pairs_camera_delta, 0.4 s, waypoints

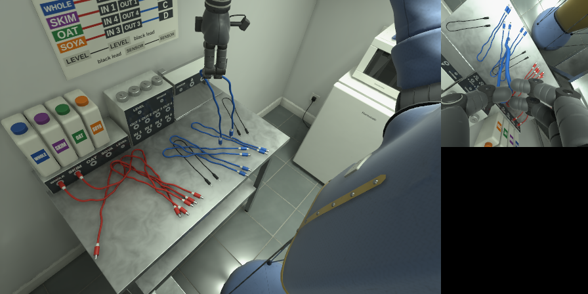R -28 -212 724, -12 63 77, 15 78 -61, 0, tips 0 -16 159, 15 3 161, -15 3 160. Base. Camera 898, 10 -63 -77

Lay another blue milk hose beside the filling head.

position x=+96 y=-52 z=+56 rotation rx=-2.2 ry=+15.0 rz=+17.8 thumb thumb_x=+0 thumb_y=+10 thumb_z=-6 index index_x=+0 index_y=-8 index_z=-5 middle middle_x=+0 middle_y=-7 middle_z=-4 | base forward=+0 left=+0 turn_left=+0.0
